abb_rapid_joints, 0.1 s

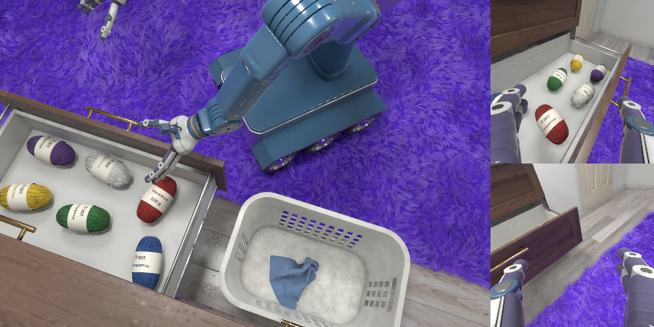R joints 137 18 123 -22 46 92, 628 -232 631, 86 20 -48, 14 -98 -16, 126, tips 0 -75 146, 12 74 147, -12 74 147. L joints 140 19 122 -24 39 86, 630 233 640, 83 -22 -51, -22 -97 6, 126, tips 0 75 145, 12 -74 147, -12 -74 147. Torso joints 376. Camera 574 670 1512, -16 -32 -93, -90 44 0
T_ROB_R: MoveAbsJ [136.9,17.5,122.7,-21.8,45.6,92.0], vmax, fine, tool0;
T_ROB_R: g_MoveTo 126.1;
T_ROB_R: Set_thumb [0.0,-74.9,145.6];
T_ROB_R: Set_index [11.5,73.6,146.7];
T_ROB_R: Set_middle [-11.5,73.6,146.7];
T_ROB_L: MoveAbsJ [139.6,19.1,121.6,-24.4,39.2,86.4], vmax, fine, tool0;
T_ROB_L: g_MoveTo 126.1;
T_ROB_L: Set_thumb [0.0,75.1,145.4];
T_ROB_L: Set_index [11.5,-74.1,146.5];
T_ROB_L: Set_middle [-11.5,-74.1,146.5];
Set_torso [375.5];

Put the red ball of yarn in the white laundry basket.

T_ROB_L: MoveAbsJ [137.7,16.0,115.8,-25.7,28.7,98.3], vmax, fine, tool0;
